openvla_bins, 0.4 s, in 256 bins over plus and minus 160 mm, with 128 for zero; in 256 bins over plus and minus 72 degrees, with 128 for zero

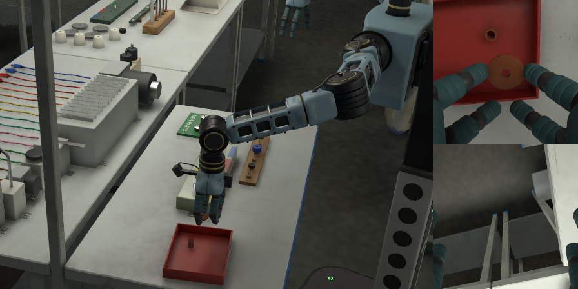R 263 -390 2229, -6 88 47, -48 39 -79, 112, tips 19 -66 131, 19 66 131, -19 66 131, -19 -66 131. L -18 169 1566, -5 87 49, 22 -46 86, 27, tips 18 22 131, 19 -22 131, -19 -12 128, -19 12 129. Base. Camera 981, 6 -88 -47

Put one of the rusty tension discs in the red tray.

128 128 128 128 128 128 255 128 128 128 128 128 128 128 128 128 128 128 128 125 156 125 128 128 128 29 128 128 128 128 128 128 128 128 128 128 128 128 128 128 128
